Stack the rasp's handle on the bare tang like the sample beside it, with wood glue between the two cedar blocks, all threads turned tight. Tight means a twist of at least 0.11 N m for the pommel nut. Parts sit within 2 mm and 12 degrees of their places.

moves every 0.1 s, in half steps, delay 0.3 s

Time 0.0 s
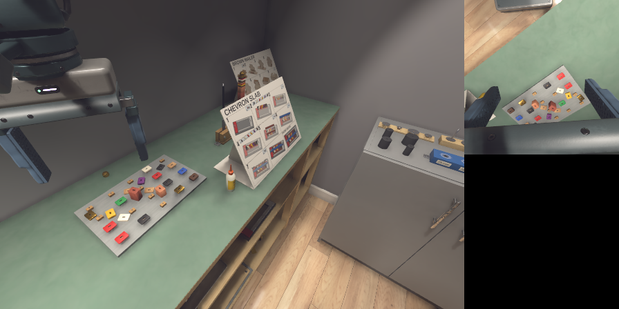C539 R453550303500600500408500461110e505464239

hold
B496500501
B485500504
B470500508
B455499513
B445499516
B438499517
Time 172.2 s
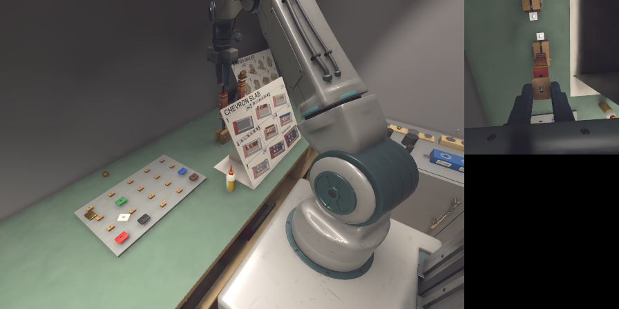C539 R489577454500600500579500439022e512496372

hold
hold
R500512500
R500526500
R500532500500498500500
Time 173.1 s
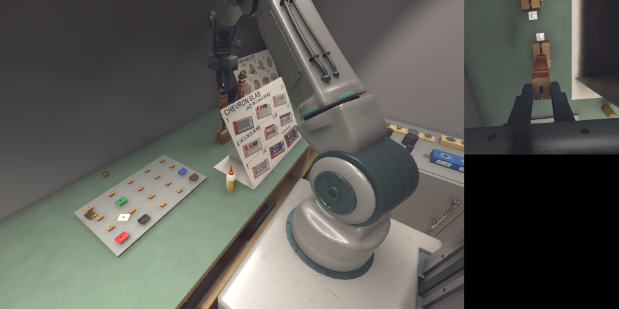C539 R489582454500600500580500439022e512498373

hold
hold
R500500500
hold
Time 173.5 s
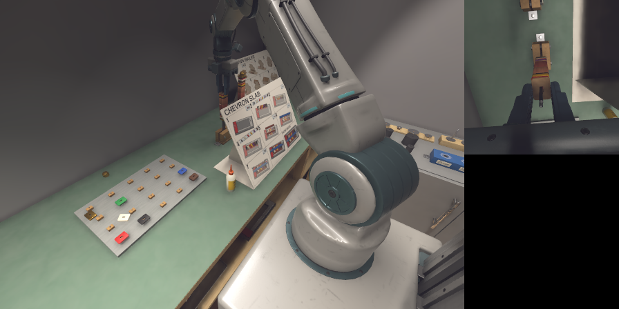C539 R489585454500600500580500440022e512499373

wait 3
R500502500500500500510
R500502500500500500509
hold
hold
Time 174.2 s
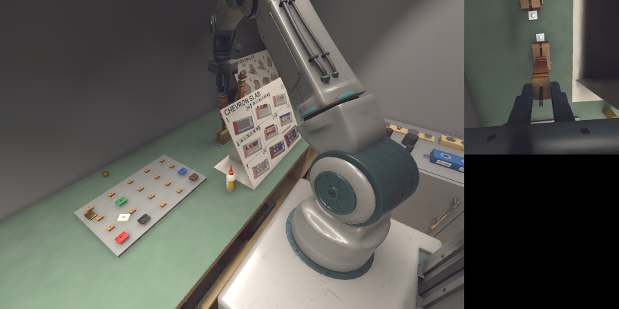C539 R489585454500600500580500440023e512499373

R500488500
R500472500
R500448498
R499426494
R491418477
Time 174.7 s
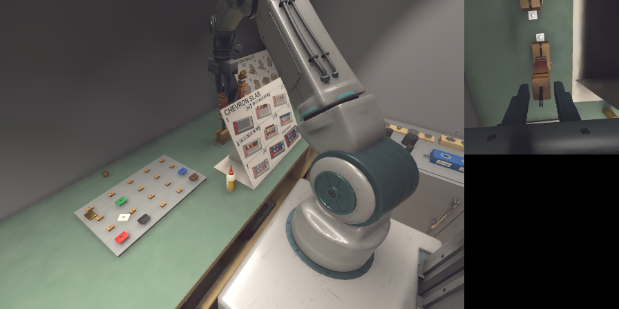C539 R489584454500600500580500440031e512498373

R481432449
R471456421
R463476402
R460488393
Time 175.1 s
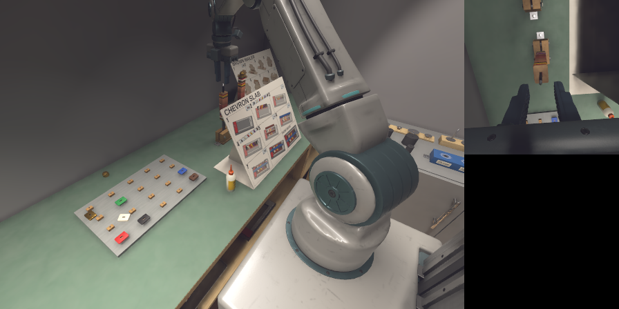C539 R489571452500600501580500440031e513494370

R461496389498498500500
R461500391
R462508396e502466432
R463522404500498500500
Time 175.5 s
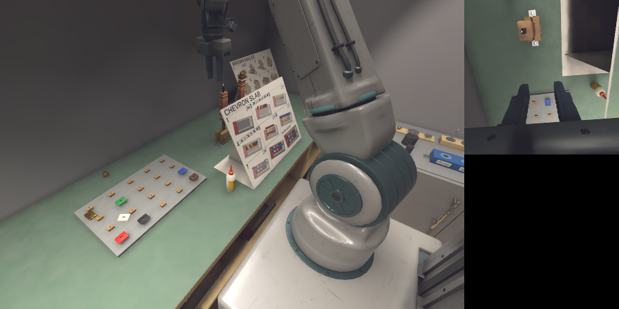C539 R481565431500600501580500440031e514480351

R468540415
R474560428
R477578434
R478594440498498500500
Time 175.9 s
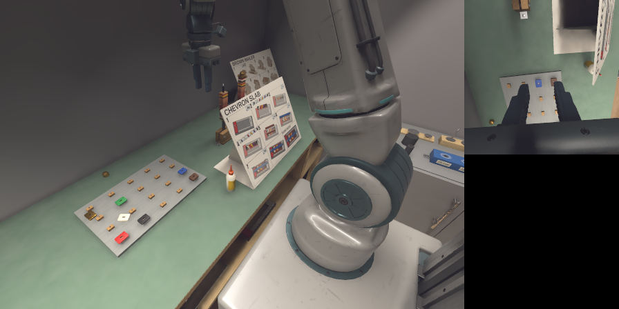C539 R474568410500600501581500441031e515474340

R481602451
R485608462
R487610464
R487612466500498502500
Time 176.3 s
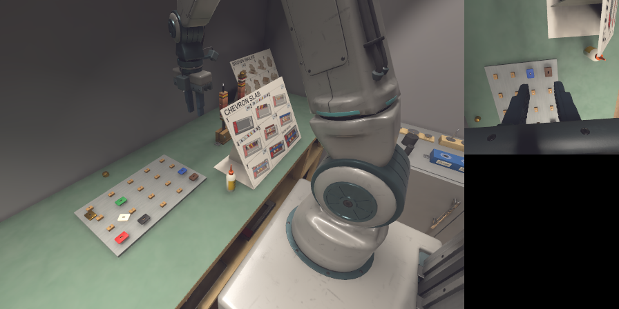C539 R470582398501600500581500442031e512475338

R488610468e448544527
R490610472500498500500
R491606475
R494590483
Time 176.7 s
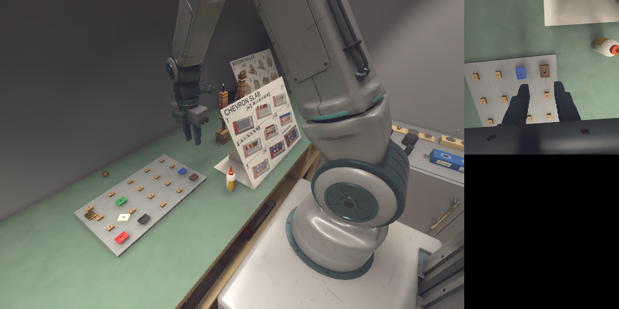C539 R466607390500600500582500442031e500484345

R499566494
R500538500
hold
R498502500
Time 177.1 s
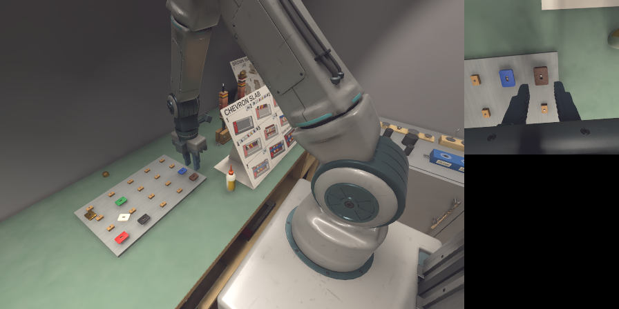C539 R465626385501600499582499443031e493492349

hold
hold
R500512500
R498524500
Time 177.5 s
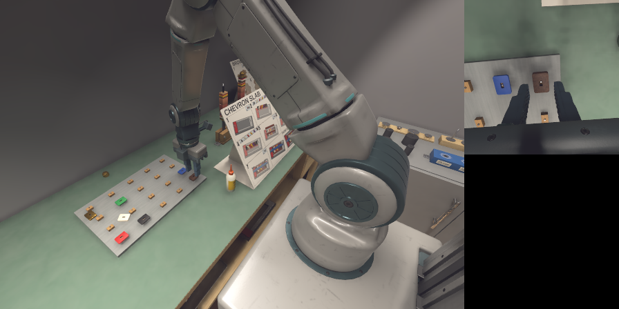C539 R465631385500600500582500443031e491495352

R498530500
R498524500
R500516500
R502510500
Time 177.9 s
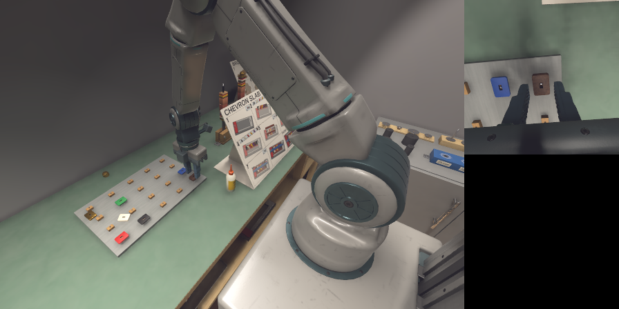C539 R464634385500600499582499443031e490497353

hold
R500502500
R500500500500500500484
hold
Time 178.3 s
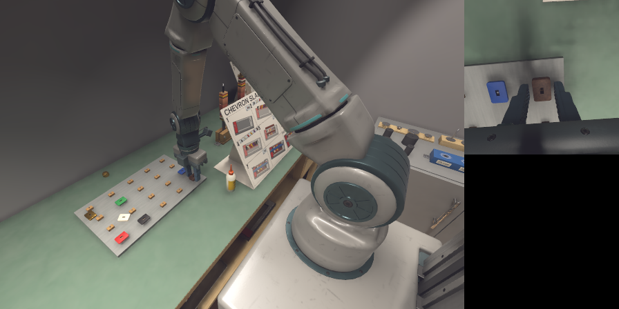C539 R464637385500600500582499443031e489499355

hold
hold
hold
hold
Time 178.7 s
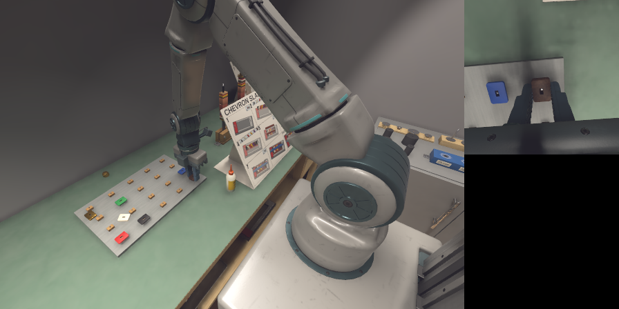C539 R464637385500600499582499443022e489499355

R500482500500500500490
R500460500
R502428502
R503406505
R504392513e543438456
R505390519e545442456
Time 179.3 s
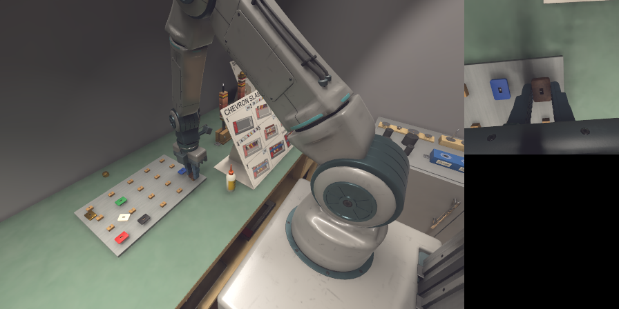C539 R464633385500600500582500443022e490497353

R509388525e548450462
R512388530500502500500e549456469
R512390532
R511390534
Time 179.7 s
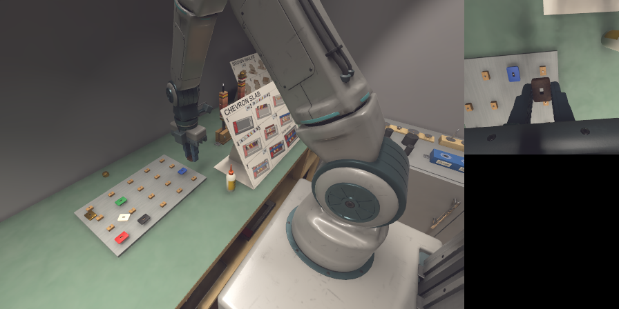C539 R465613387500600500582500443022e499485345

R514394540
R518396547500502500500
R520406557
R523416568500502500500
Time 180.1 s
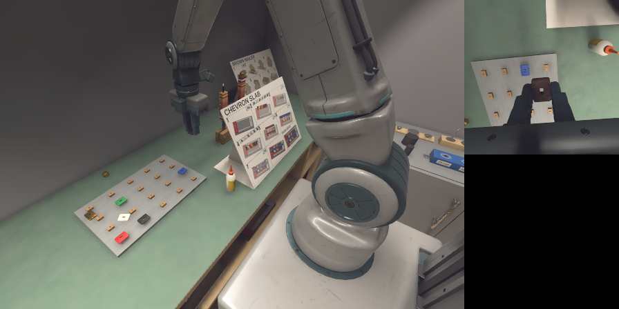C539 R467590394500600500582500442022e509476339

R527438581500502500500
R532458589
R534482600500502500500
R536496606
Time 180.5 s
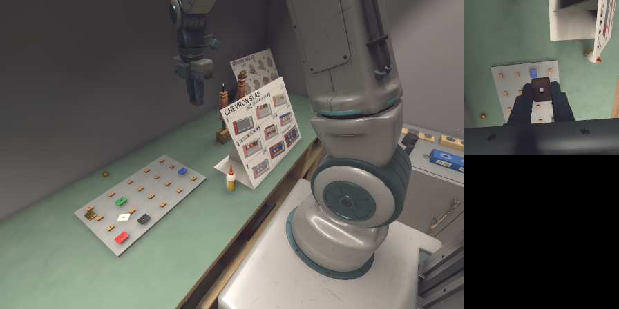C539 R472568407500600500581500441022e515474340

R537508608e484546570
R537514608
R534520602502502500500
R532528591
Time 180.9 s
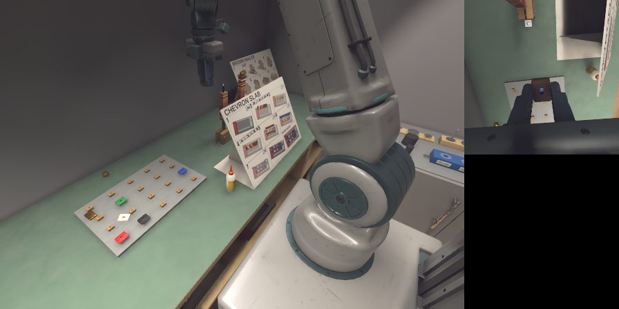C539 R479565428500600500580500440022e513481353

R523532564
R511532534
R503518510
R502506502
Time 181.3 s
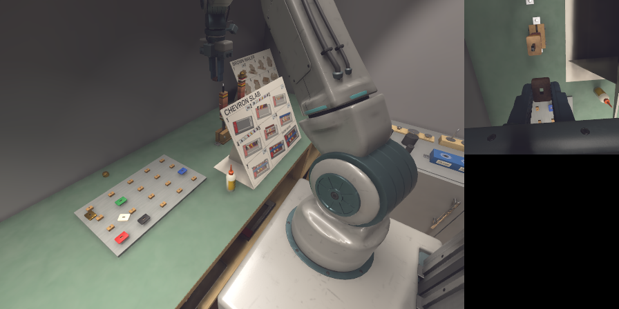C539 R486569448500600500580500439022e513492367

hold
hold
R507502509
R514504516
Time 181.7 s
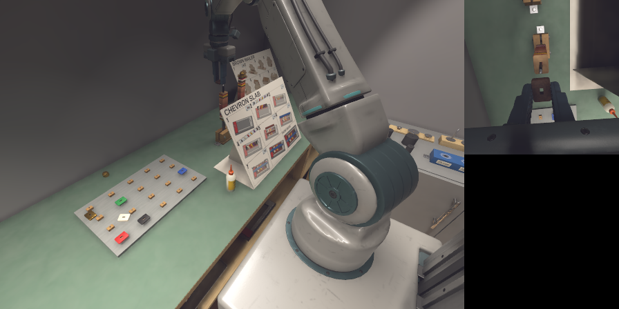C539 R486573450500600500580500440022e512493369

R516510518
R510510514
R505512507
R502514502
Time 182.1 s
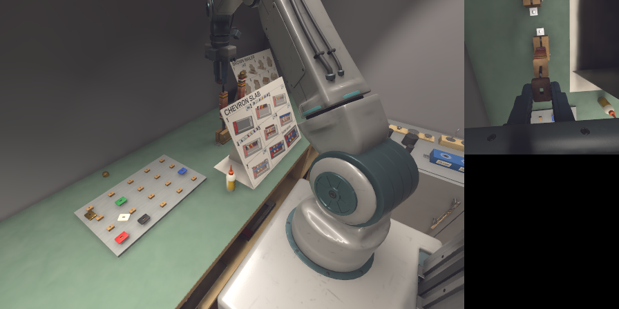C539 R488573452500600500580500439022e513494370

R500518500
R500518500
R500512500
hold
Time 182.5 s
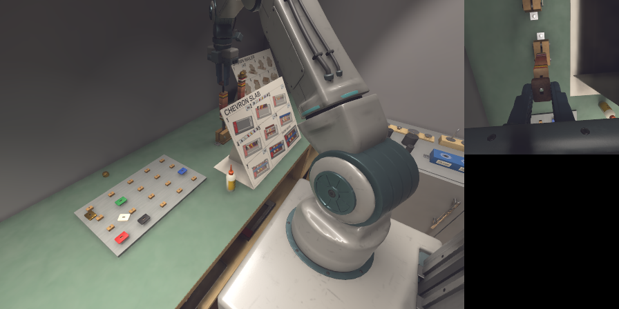C539 R489576454500600500580500440022e513496372

R500510500498500498500
hold
hold
R500506500
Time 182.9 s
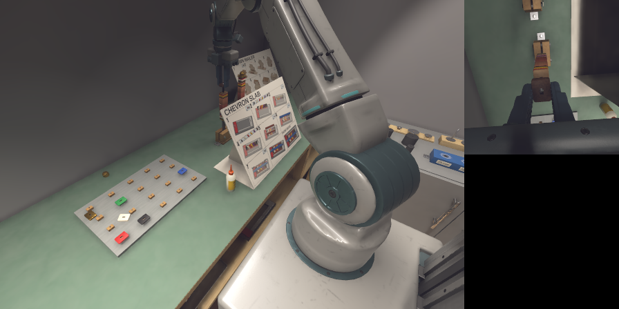C539 R489577454499600501580501440022e513496372

R500504502
hold
hold
R500502500
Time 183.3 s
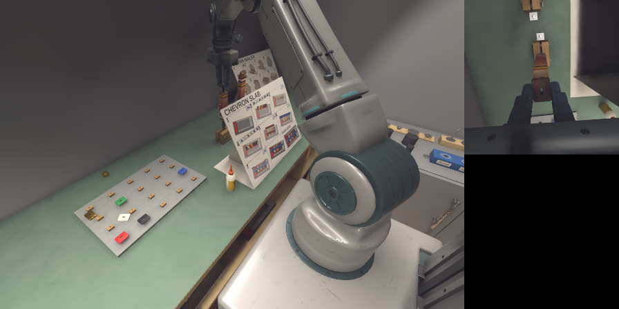C539 R489577454500600500580500440022e513496372

R500502498
hold
hold
R500500500
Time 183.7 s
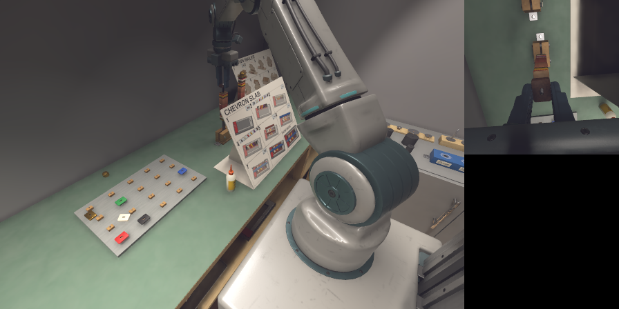C539 R489578454500600500580500439022e513497372

hold
R500502500
R500512500
R500522500
R500526500
R500522500
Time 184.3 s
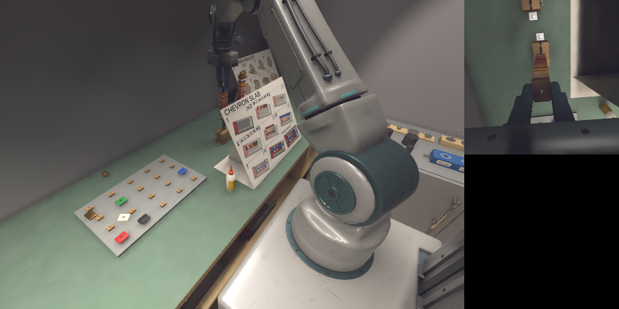C539 R489578454500600500580500440022e513497372

R500518500
R500512500
hold
hold
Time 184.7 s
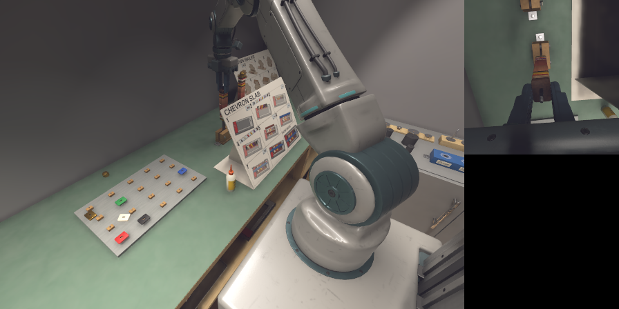C539 R489583454500600500580500440022e512498373

R500504500500500500510
R500504500500500500509
hold
hold
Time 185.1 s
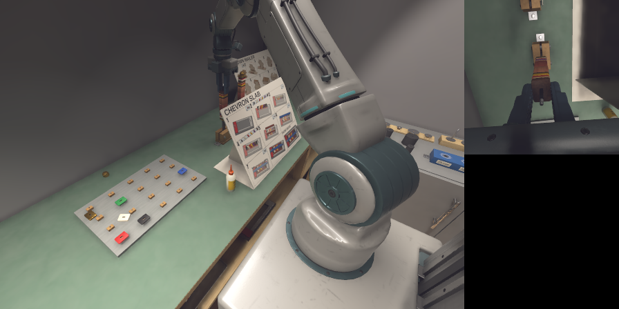C539 R489584454500600500580500439032e512498373

R500488498
R500470500
R499450496
R495436491
R484442473500498500508
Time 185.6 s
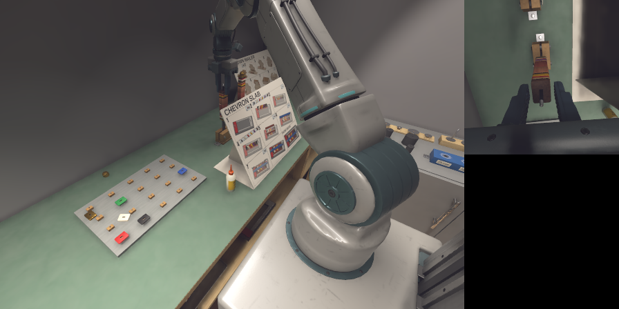C539 R489583454500600500580500440031e513498373

R467468449500494500500e486466458
R450502426500490500500
R440528413500486500500
R440542409498484500500
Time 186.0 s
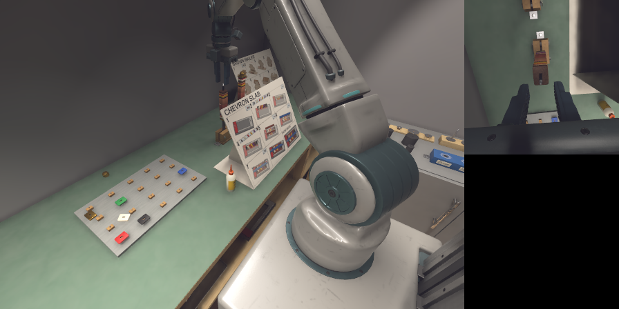C539 R488573452500600500580500440038e513494370

R440546409498484500500
R438548408500484500500
R438548408500484500500
R440546407500482500500
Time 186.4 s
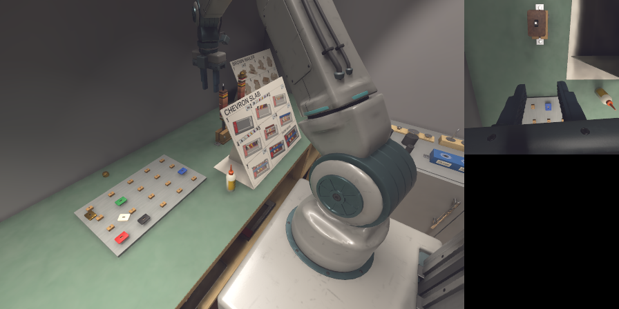C539 R477576435500600500585500447039e509487359

R440546409500482500500e473494464
R440546409500482502500e471498466
R438548408498482502500
R440548409498482500500
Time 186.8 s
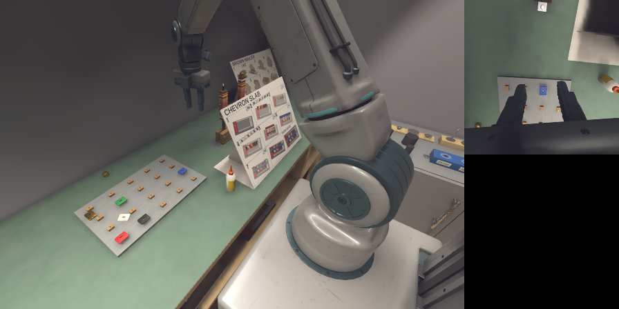C539 R465586416500600500591500458039e505484351

R440548409500482500500
R438546406500482500500
R438546406500482500500
R438548408500482500500
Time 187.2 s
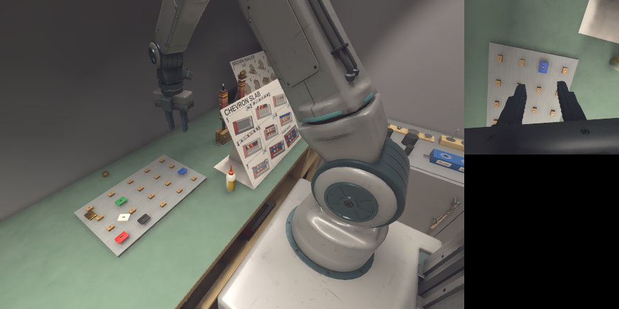C539 R453596398500600500595500470039e499484345

R438548408500482500500e454522467
R440546409500484500500e452524465
R438546408500484502500e453528463
R440548409500484502500
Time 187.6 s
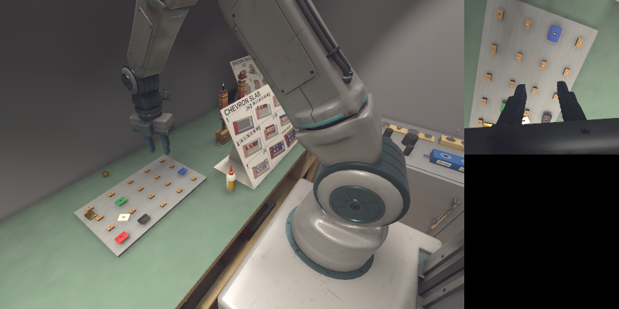C539 R440606378500600500598500482039e492487339

R440550409500484500500
R443554415500486500500
R450564426500486500500
R465566447498490500500
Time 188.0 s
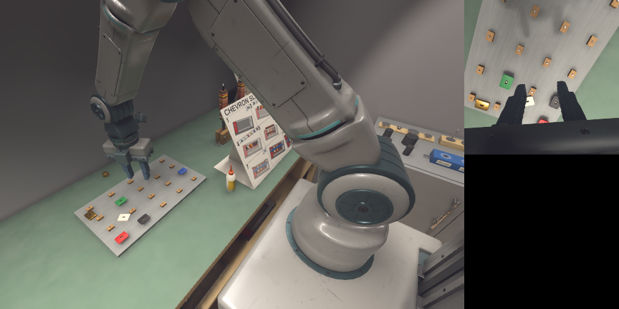C539 R428615360500600500600500494039e482493332

R482556471
R493536491500498502500
hold
hold
